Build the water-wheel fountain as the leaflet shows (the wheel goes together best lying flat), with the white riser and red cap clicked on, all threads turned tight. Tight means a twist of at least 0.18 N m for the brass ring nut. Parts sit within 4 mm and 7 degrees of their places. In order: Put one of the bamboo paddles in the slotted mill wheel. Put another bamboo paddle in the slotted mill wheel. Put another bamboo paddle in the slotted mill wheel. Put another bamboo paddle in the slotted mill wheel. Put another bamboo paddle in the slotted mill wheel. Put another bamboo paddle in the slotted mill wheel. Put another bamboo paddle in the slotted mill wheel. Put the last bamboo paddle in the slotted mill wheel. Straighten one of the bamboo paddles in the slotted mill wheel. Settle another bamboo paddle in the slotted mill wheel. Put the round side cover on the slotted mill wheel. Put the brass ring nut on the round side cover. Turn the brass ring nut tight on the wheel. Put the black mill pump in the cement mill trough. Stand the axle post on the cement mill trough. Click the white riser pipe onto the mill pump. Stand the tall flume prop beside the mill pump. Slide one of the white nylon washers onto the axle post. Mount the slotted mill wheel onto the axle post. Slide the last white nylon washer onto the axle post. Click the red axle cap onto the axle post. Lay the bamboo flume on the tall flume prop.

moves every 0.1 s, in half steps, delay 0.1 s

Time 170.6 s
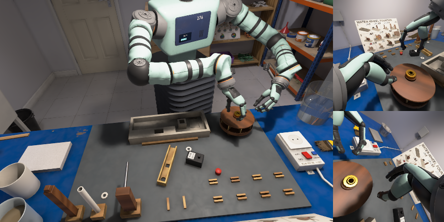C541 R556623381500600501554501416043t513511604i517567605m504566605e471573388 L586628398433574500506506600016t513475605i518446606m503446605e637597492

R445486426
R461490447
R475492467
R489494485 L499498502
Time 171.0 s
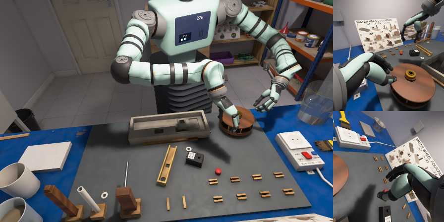C541 R546621367500600501554501416043t513511604i517567605m504566605e458570388 L586628398433574500506506600016t513475605i518446606m503446605e637597492

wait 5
R497498503
hold
hold
hold
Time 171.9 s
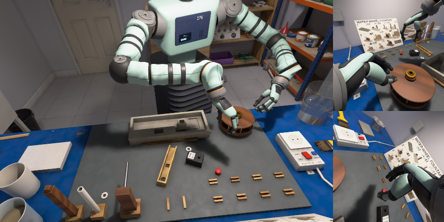C541 R544620365500600500554500416043t513511604i517567605m504566605e457570388 L586628398433574500506506600016t513475605i518446606m503446605e637597492

B501498496
B504494484
R497498500 B507489468
B511483453
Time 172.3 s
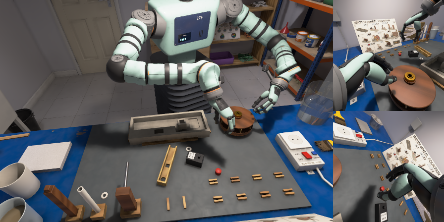C541 R539620363500600500551500414043t513511604i517567605m504566605e454570388 L582628394433574502509506599016t513475605i518446606m503446605e636598488

B513479442
B514477436
B515477435
B514479440
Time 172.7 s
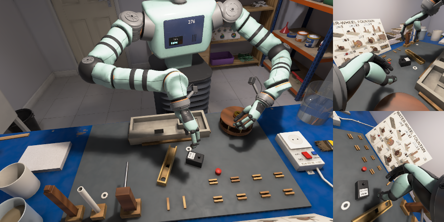C541 R507621351500600501534501406043t513511604i517567605m504566605e430570392 L555628374434574514527505596016t513475605i518446606m503446605e626598460

B511482450
B508487463
B505493479
R506494505499500502500
